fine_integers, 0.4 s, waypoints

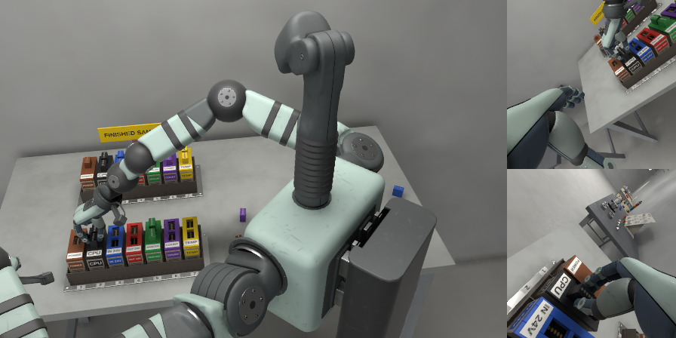R 552 148 961, 0 1 -100, 77 63 1, 11, tips 13 26 105, 20 49 106, 6 51 105, -9 37 47. L 453 379 1074, 1 0 -100, -87 50 -1, 81, tips 13 27 93, 18 -105 93, 4 -106 95, -11 -106 91. Base. Camera -253 590 1873, 45 -62 -64, -81 -59 0
55177,14765,96146,-13464,-28365,-205,1137,1281,2581,10508,1988,4888,10564,563,5067,10490,-907,3655,4678,45339,37937,107359,-15716,27174,-97,8060,1317,2733,9267,1767,-10546,9312,369,-10603,9490,-1086,-10633,9129,0,0,0

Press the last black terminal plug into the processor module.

55137,14758,95338,-13520,-28460,-107,0,1968,6997,7497,1480,2376,9256,345,3057,9277,-807,3555,4778,45403,37979,107318,-15716,27177,-79,8060,1304,2732,9205,1773,-10601,9305,375,-10606,9483,-1079,-10636,9123,-6,4,-1
